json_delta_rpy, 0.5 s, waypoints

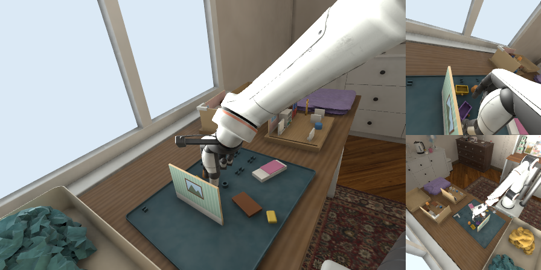R 506 -135 63, 11 13 -98, 73 -68 -1, 39, tips 21 24 177, 21 108 178, 9 61 106, -14 57 94, -31 56 84. Base. Camera 168 229 486, 60 -65 -47, -78 -61 -14

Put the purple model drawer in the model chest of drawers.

{"arm": {"position": {"x": -3.6, "y": 1.1, "z": 3.9}, "rotation": {"roll": 1.1, "pitch": -1.0, "yaw": -14.8}, "thumb": {"thumb_x": 0.0, "thumb_y": 0.1, "thumb_z": 0.0}, "index": {"index_x": 0.0, "index_y": 0.1, "index_z": 0.0}, "middle": {"middle_x": 0.0, "middle_y": 0.0, "middle_z": 0.1}, "ring": {"ring_x": 0.0, "ring_y": 0.0, "ring_z": 0.1}, "little": {"little_x": 0.3, "little_y": 0.0, "little_z": 0.1}}, "base": {"forward": -0.3, "left": -0.6, "turn_left": 0.0}}
